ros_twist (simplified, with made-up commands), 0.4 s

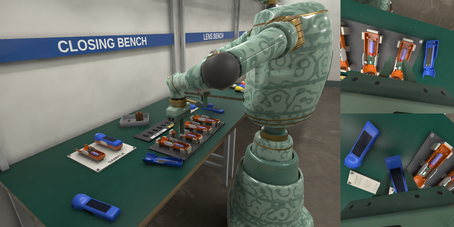R 357 -117 77, -1 1 -100, -36 93 1, 36. L 420 259 77, -1 1 -100, 35 94 0, 27. Base. Camera 248 1013 452, 25 -90 -35, -97 -25 -5

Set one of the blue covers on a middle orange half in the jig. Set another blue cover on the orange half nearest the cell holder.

right_twist: {linear: {x: -0.015, y: 0.042, z: 0.018}, angular: {x: 0.00, y: 0.00, z: -0.25}}
right_gripper: {position: 0.027}
left_twist: {linear: {x: -0.003, y: 0.050, z: 0.021}, angular: {x: 0.00, y: -0.04, z: 0.13}}
left_gripper: {position: 0.043}
cmd_vel: {linear: {x: 0.000, y: 0.000}, angular: {z: 0.000}}
